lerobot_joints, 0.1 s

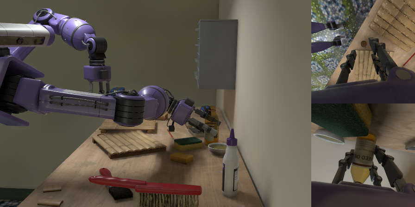R joints 97 65 -63 89 21 -88 92, 813 -351 65, 63 -61 -47, 69 72 0, 52. L joints 164 56 -113 114 -55 69 172, 483 -6 144, 0 0 -100, 99 13 0, 46. Torso joints 337. Camera -132 -1365 413, 55 82 -18, 83 -55 0
{"right_j1.pos": 96.8, "right_j2.pos": 64.9, "right_j3.pos": -62.6, "right_j4.pos": 88.6, "right_j5.pos": 21.4, "right_j6.pos": -88.3, "right_j7.pos": 92.2, "right_grip.pos": 40, "left_j1.pos": 163.9, "left_j2.pos": 55.5, "left_j3.pos": -113.1, "left_j4.pos": 113.5, "left_j5.pos": -54.7, "left_j6.pos": 68.9, "left_j7.pos": 172.2, "left_grip.pos": 36, "t1.pos": 337.4}

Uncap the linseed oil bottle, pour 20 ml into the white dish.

{"right_j1.pos": 96.9, "right_j2.pos": 64.8, "right_j3.pos": -62.6, "right_j4.pos": 88.4, "right_j5.pos": 21.5, "right_j6.pos": -88.2, "right_j7.pos": 92.1, "right_grip.pos": 36, "left_j1.pos": 163.9, "left_j2.pos": 55.5, "left_j3.pos": -113.1, "left_j4.pos": 113.5, "left_j5.pos": -54.6, "left_j6.pos": 68.9, "left_j7.pos": 172.2, "left_grip.pos": 36, "t1.pos": 337.4}
